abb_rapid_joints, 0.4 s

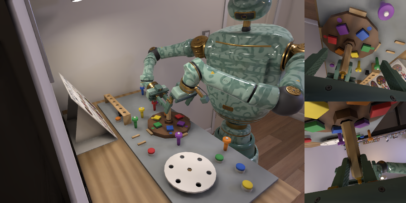R joints 64 74 -77 115 159 -40 102, 435 -177 128, 19 92 -34, -98 20 0, 24. L joints 86 11 -71 90 116 -96 5, 469 -85 165, -8 -46 -89, 99 -16 0, 110. Torso joints 285. Base. Camera 1019 376 550, -59 -67 -45, -73 68 -5
T_ROB_R: MoveAbsJ [64.1,74.2,-77.5,115.4,159.1,-40.0,102.1], vmax, fine, tool0;
T_ROB_R: g_MoveTo 23.9;
T_ROB_L: MoveAbsJ [85.6,10.6,-71.1,89.7,116.2,-96.4,5.2], vmax, fine, tool0;
T_ROB_L: g_MoveTo 110.0;
Set_torso [285.5];
Set_base [0.0,0.0,0.0];

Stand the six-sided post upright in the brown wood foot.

T_ROB_R: MoveAbsJ [58.2,73.1,-72.4,114.3,157.4,-40.6,101.9], vmax, fine, tool0;
T_ROB_R: g_MoveTo 12.7;
T_ROB_L: MoveAbsJ [85.6,10.6,-71.2,89.6,116.1,-96.4,5.1], vmax, fine, tool0;
